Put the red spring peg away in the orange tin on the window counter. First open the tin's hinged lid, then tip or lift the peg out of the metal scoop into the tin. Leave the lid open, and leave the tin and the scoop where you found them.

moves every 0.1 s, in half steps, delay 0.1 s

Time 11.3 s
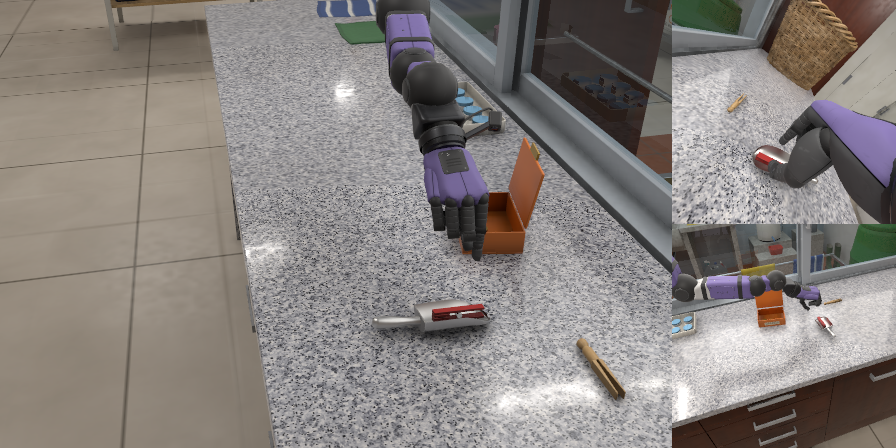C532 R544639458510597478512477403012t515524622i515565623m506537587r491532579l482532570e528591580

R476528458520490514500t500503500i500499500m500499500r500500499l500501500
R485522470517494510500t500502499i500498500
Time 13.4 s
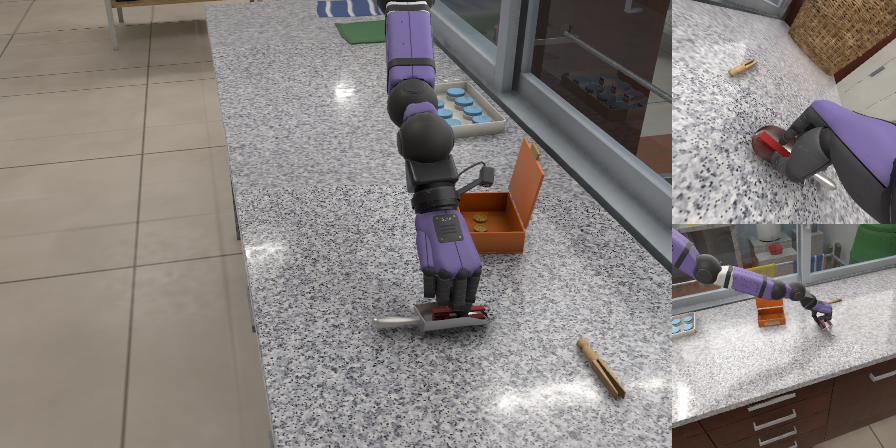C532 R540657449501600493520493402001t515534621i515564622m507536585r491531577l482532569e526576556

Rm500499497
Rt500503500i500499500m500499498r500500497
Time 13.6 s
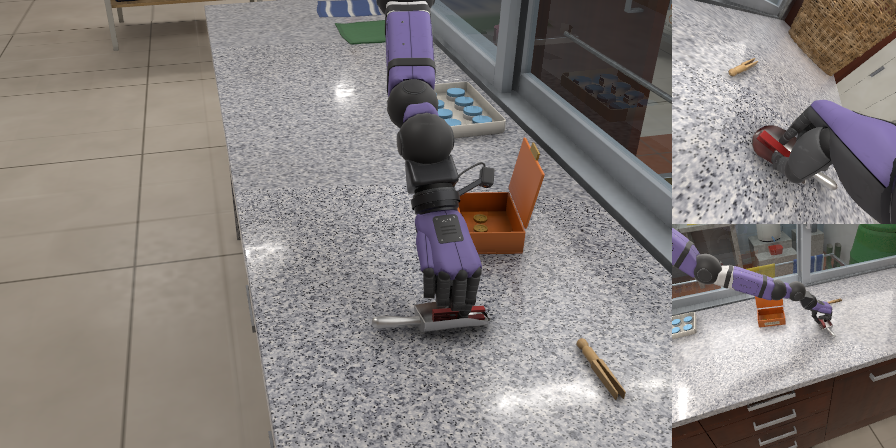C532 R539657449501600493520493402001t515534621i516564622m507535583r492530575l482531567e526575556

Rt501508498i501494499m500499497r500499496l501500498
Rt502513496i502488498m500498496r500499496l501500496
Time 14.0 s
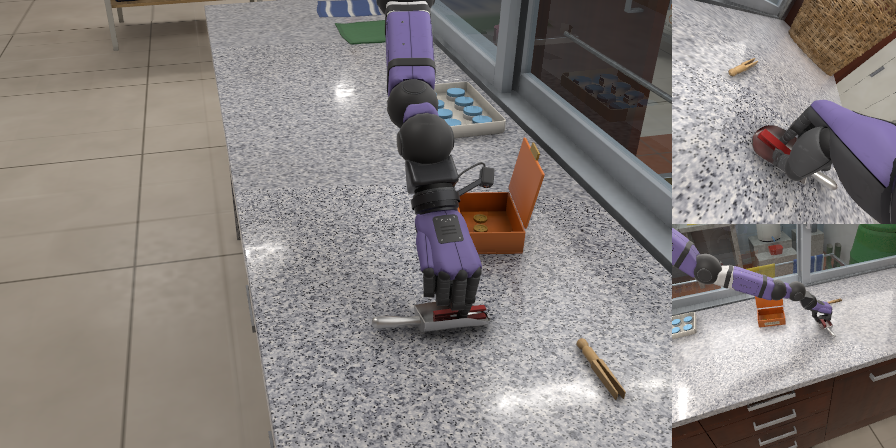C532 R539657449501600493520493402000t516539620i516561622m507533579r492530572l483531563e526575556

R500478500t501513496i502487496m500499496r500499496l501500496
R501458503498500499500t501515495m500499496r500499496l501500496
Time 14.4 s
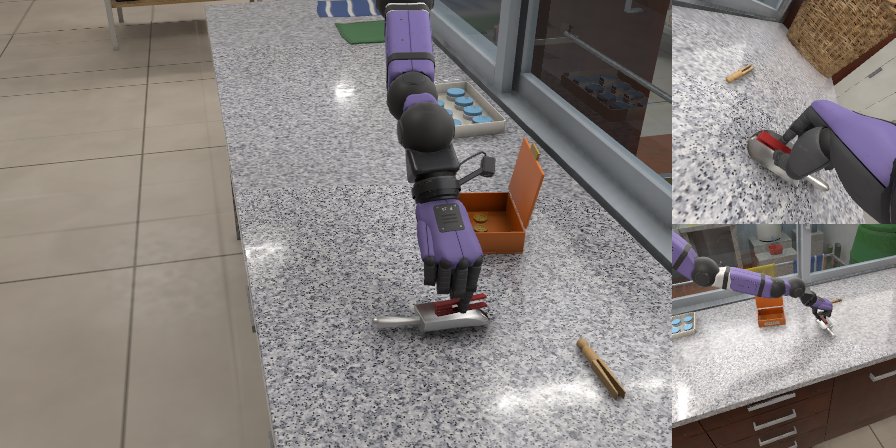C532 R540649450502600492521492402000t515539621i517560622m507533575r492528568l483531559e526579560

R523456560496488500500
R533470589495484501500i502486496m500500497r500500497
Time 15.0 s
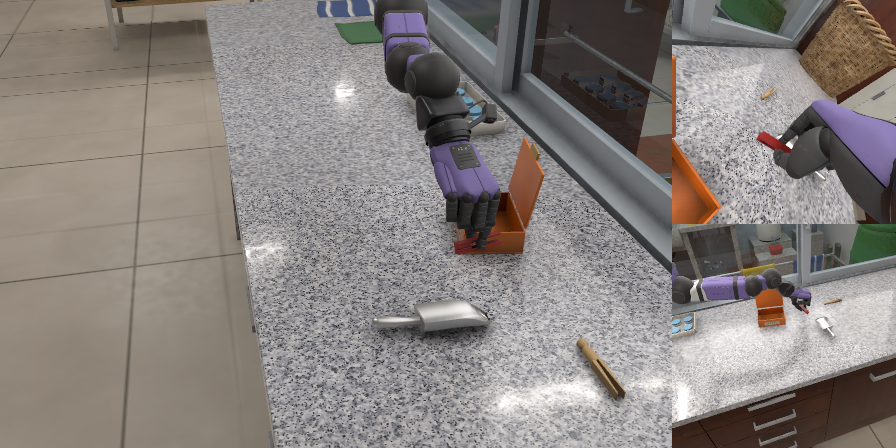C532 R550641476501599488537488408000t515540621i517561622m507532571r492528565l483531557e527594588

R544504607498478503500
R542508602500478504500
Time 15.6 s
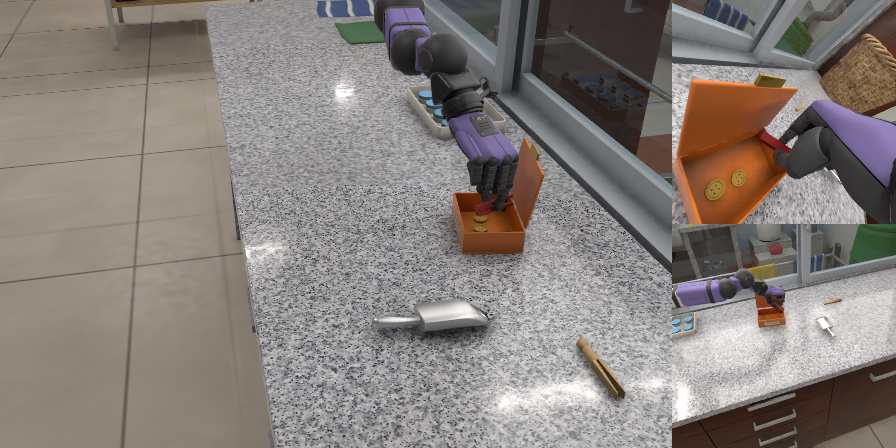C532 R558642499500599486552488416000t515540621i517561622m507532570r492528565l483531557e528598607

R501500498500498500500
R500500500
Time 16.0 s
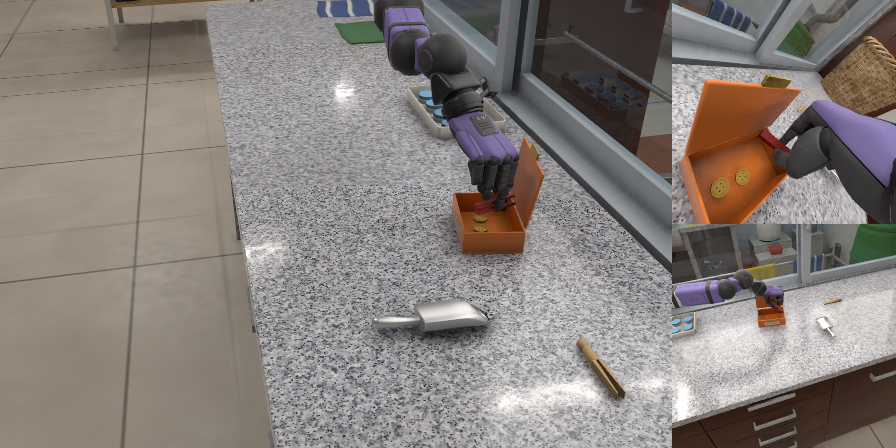C532 R559642499500599486553488416000t516539621i516560622m507532570r492529564l483531557e528598608

R500520500
R498542499
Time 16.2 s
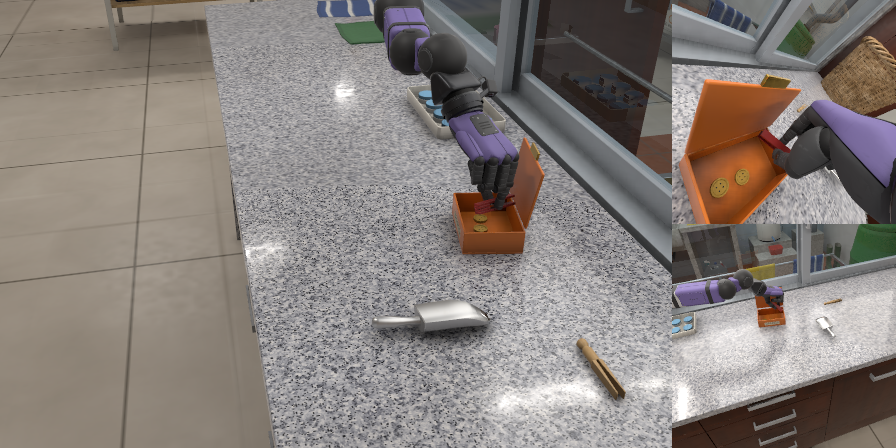C532 R559643499500599486553488416000t516539621i516560622m507532570r492529564l483531556e528598608

R499556502
R500552500
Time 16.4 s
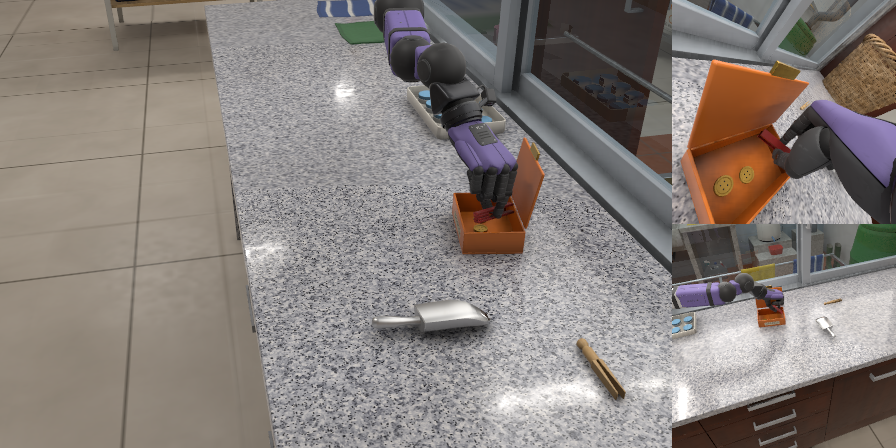C532 R558649499500599486553488416000t516539621i516560622m507532570r492529564l483531556e528598608

R500544500
R500532500
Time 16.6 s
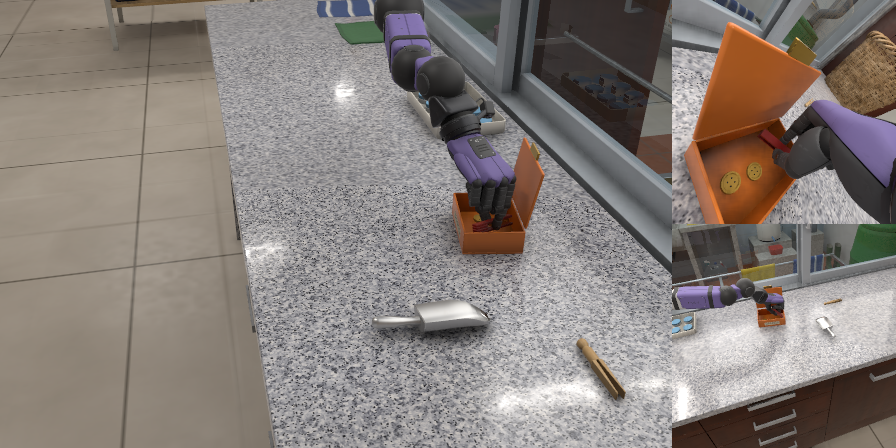C532 R559654499500599486553488416000t516539621i516560622m507532570r492529564l483531556e528598608

R500518500
hold
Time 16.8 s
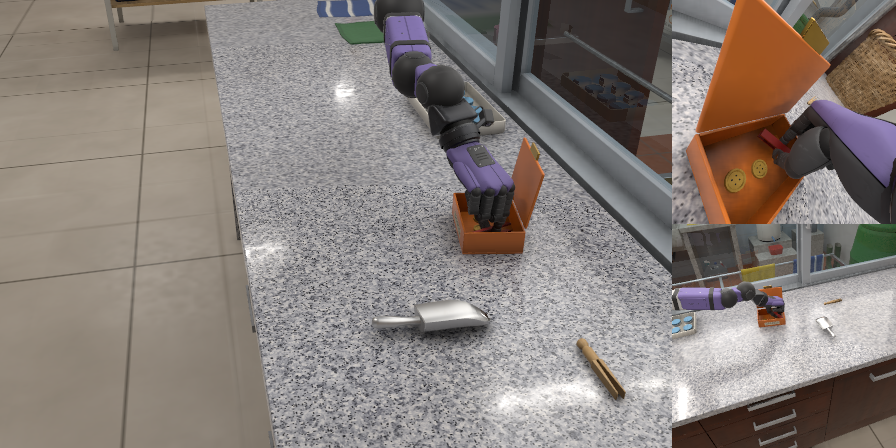C532 R558656499500599486553488416000t516539621i516560622m507532570r492529564l483531556e528598608

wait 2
Rt501507497i501494498r500500499
Rt500499500i500499500r500500501
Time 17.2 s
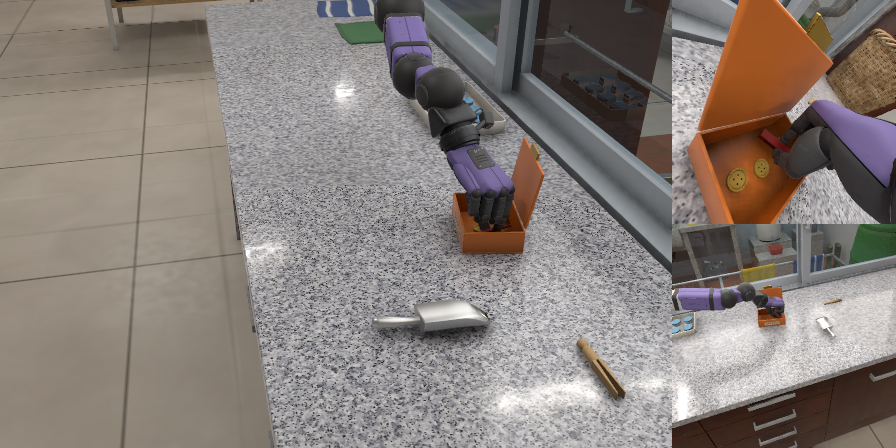C532 R559656499500599486553488416000t516539621i516560622m507532570r492529564l483531556e528598608

Rt500498500i500501500r499500500
Rt500497500i500502500r500500499
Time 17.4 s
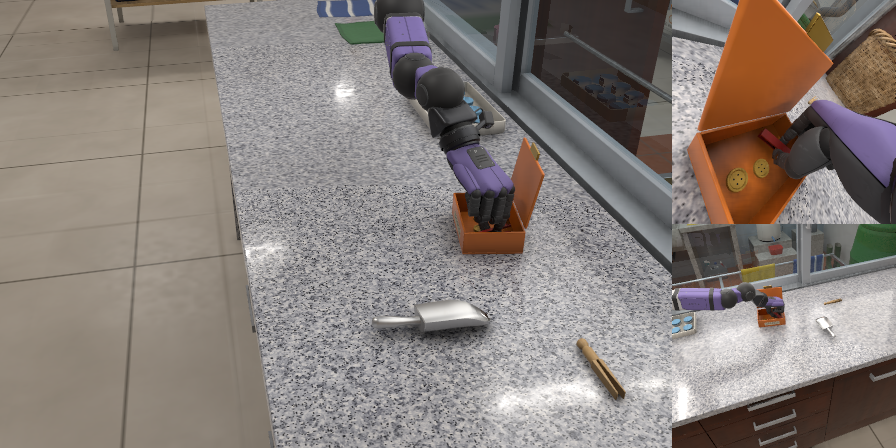C532 R559656499500599486553488416000t516539621i516561622m507532570r493529564l483531557e528598608

Rt500497500i500504500r500500499
Rt500491500i500507501m500500503r500500503l500500502
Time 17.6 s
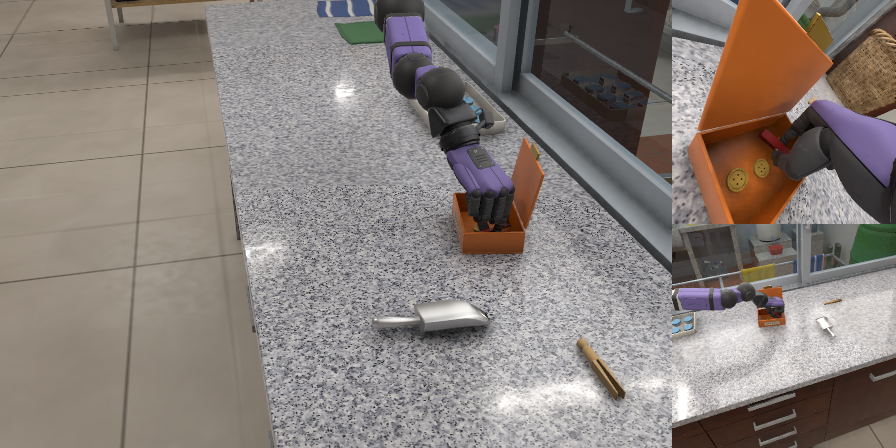C532 R559656499500599486553488416000t516537621i516562622m507532570r492529565l483531557e528598608

Rt499491501i499507501m500499507r500499505l499500508
Ri499504501m500502508r499502509l499500506
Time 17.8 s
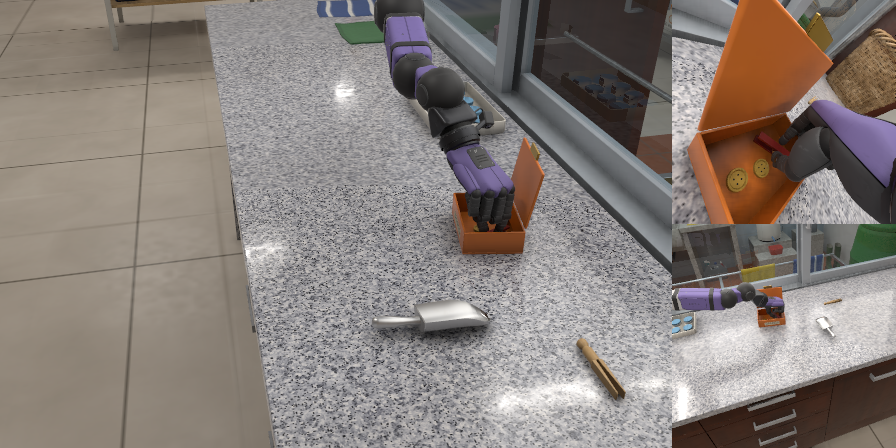C532 R559656499500599486553488416002t516532621i516567623m507532571r492529566l483531558e528598608

Rt499496500i499500500m500501506r499502507l499501509
Ri500499500m500504507r499501504l500501506
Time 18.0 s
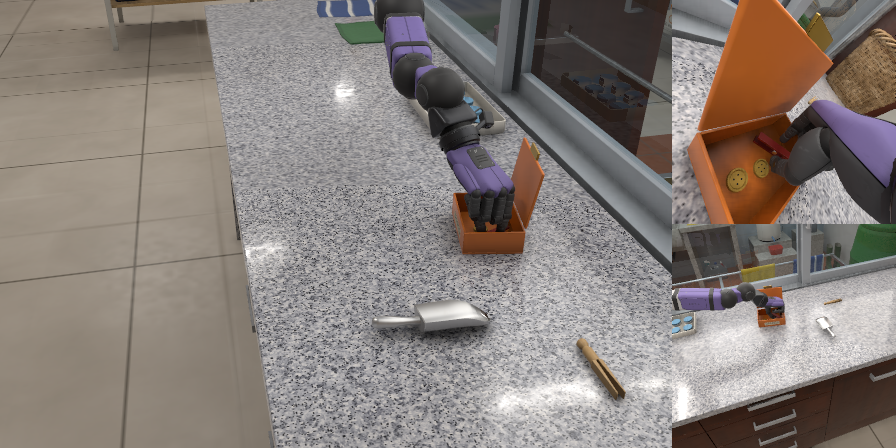C532 R559656499500599486553488416008t515528622i515569623m507532575r492528570l482531562e528598608

R498488499m499503508r499501505l500501506
R497466501t500499500r500501503
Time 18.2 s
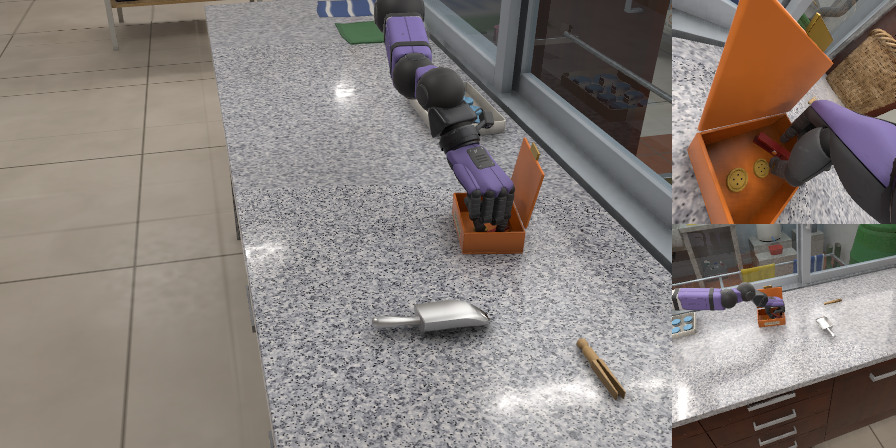C532 R559656499500599486553488416010t515527622i515568623m507534580r492530575l482531567e528598608

R494444499m500501505r500501502
R492434502498500499500r500501501l500501502
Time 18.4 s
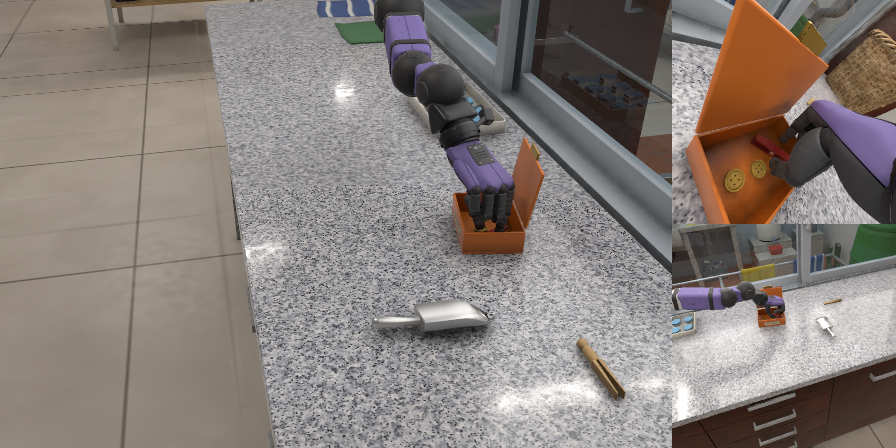C532 R558653499500599486553488416011t515527622i515568623m506536584r491531577l482532569e528598608

R481424501493502500500
R470416503486506501500
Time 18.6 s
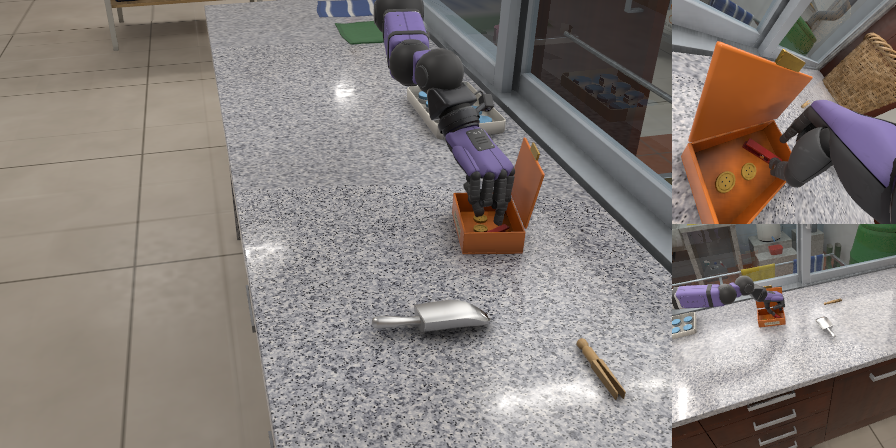C532 R557646499501599485553487416011t515526622i515568623m506536586r491531578l482532569e528598609

R461410503480510502500
R459408503477510500500
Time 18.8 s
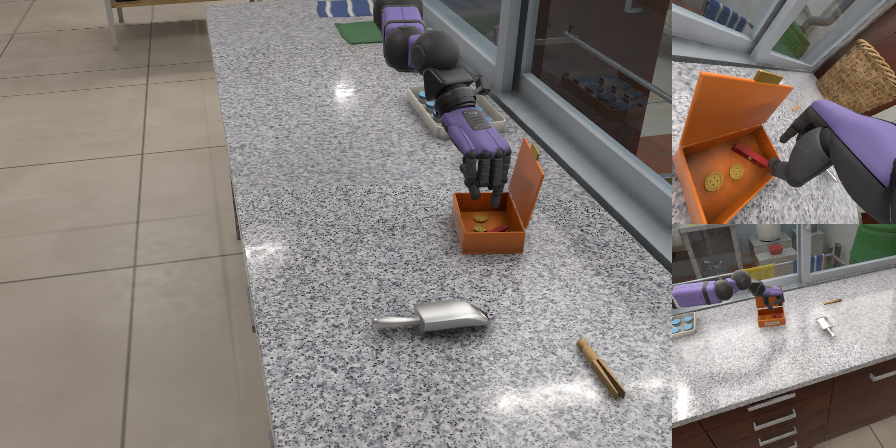C532 R555638499500598481552483416011t515526622i515568623m507536586r491532578l482532570e527599611

R460420504478510501500
R468440502486508501500
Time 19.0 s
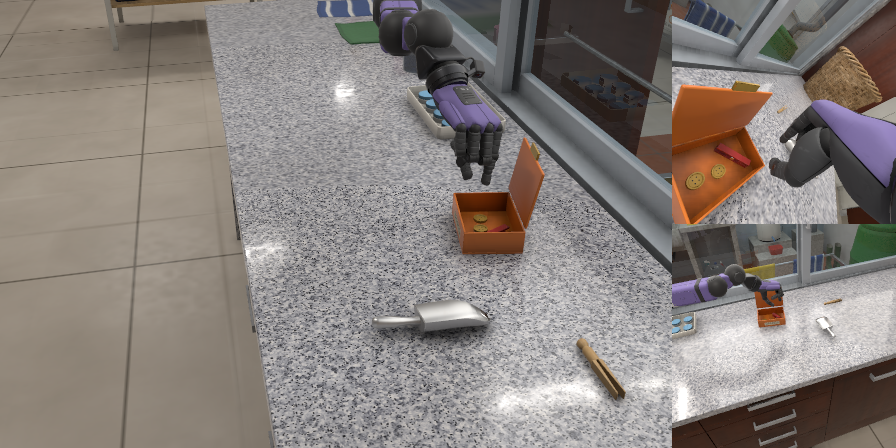C532 R549626499499596471548475416011t515526622i515568623m507536586r491532578l482532570e528599616

R483462502490504501500
Ri500501500
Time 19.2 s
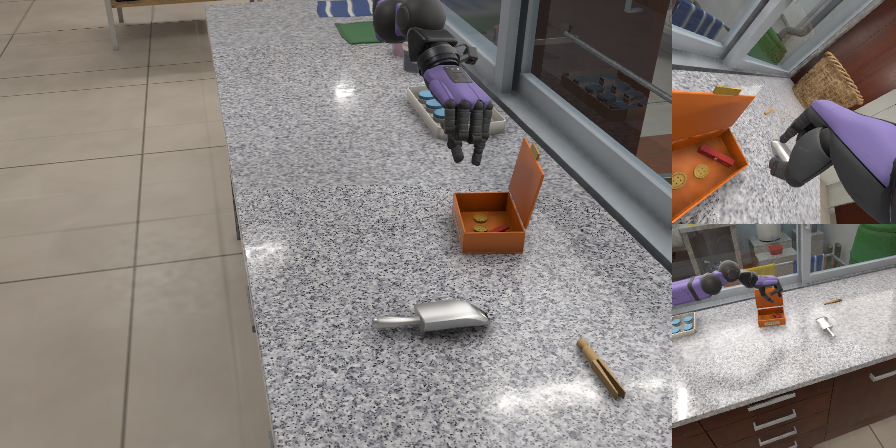C532 R547621499498594467546471416011t515526622i515568623m507536586r491532578l482532570e528599617

hold
hold
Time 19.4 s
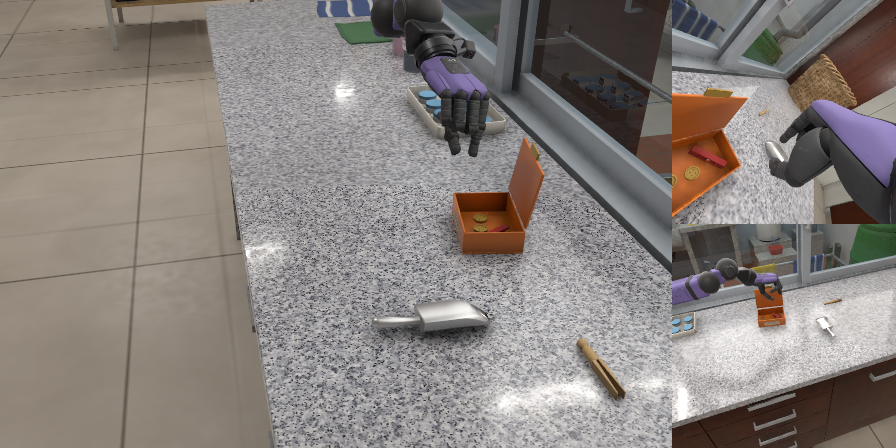C532 R546620499497594465546470416011t515526622i515569623m507536586r491532578l482532570e528599617

R500500500
hold
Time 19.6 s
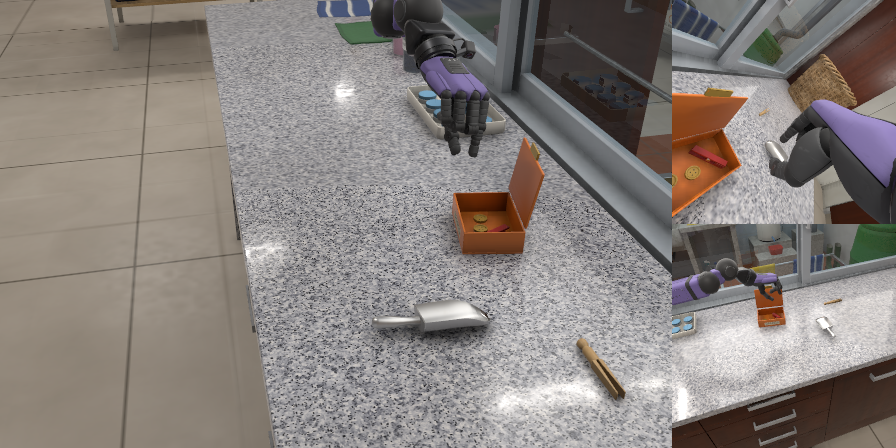C532 R546620499497594465546470416012t515526622i515569623m507536586r491532578l482532570e528599617

hold
hold
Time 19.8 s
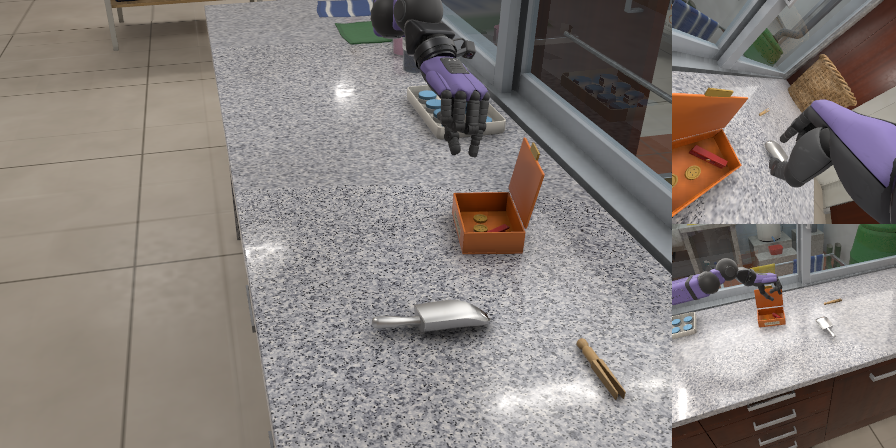C532 R546620499497594465546470416012t515526622i515569623m507536586r491532578l482532570e528599617

hold
hold
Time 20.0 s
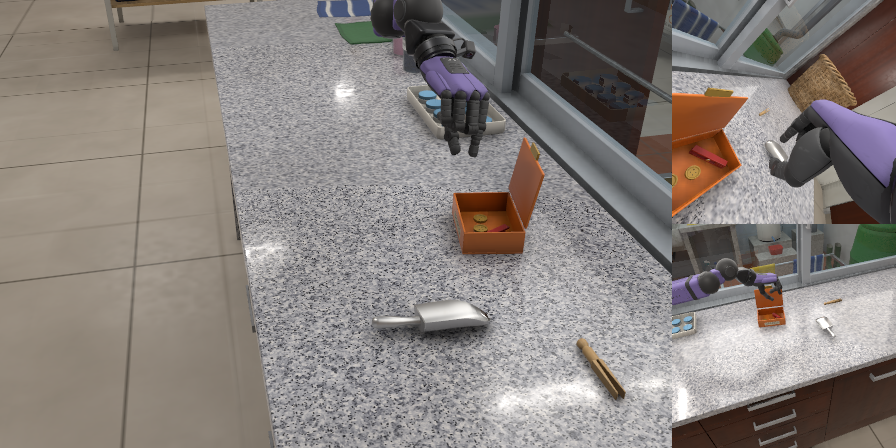C532 R546620499497594465546470416012t515526622i515569623m507536586r491532578l482532570e528599617

hold
hold
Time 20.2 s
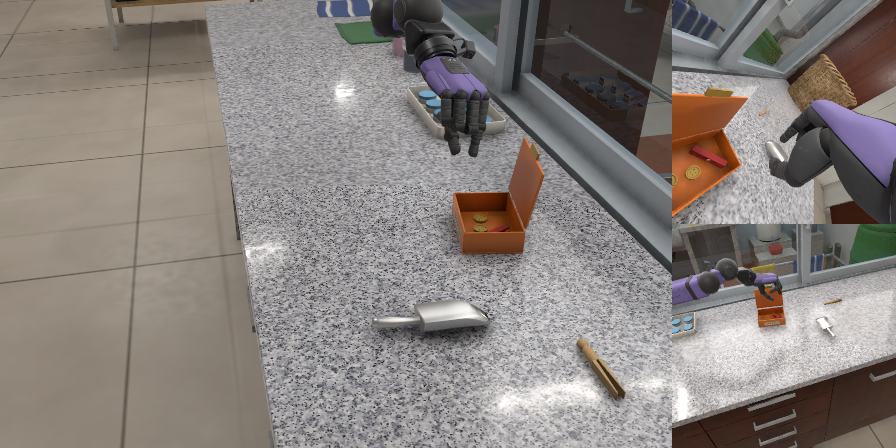C532 R546620499497594465546470416012t515526622i515569623m507536586r491532578l482532570e528599617

done
